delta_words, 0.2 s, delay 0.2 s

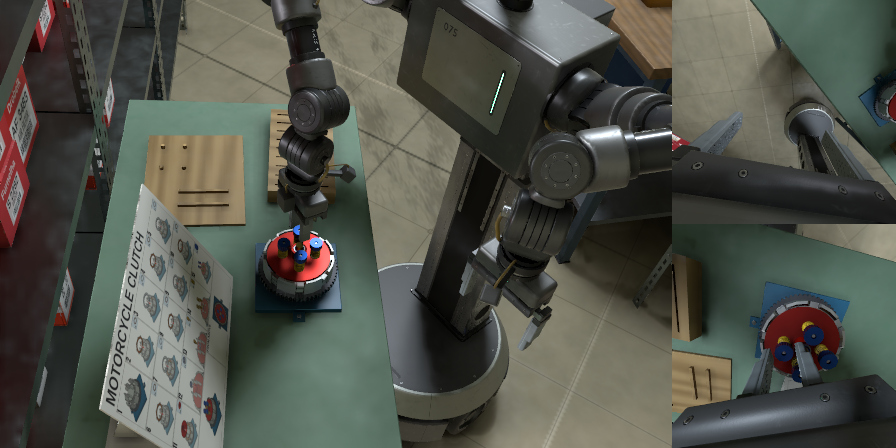R 26 1030 908, 0 100 0, 49 0 -87, 31. L 323 858 609, 0 100 0, -62 0 78, 110. Camera 1151, 7 74 67, 100 -9 0

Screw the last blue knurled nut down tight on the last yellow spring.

R right 0 cw 24 close 20 L right 0
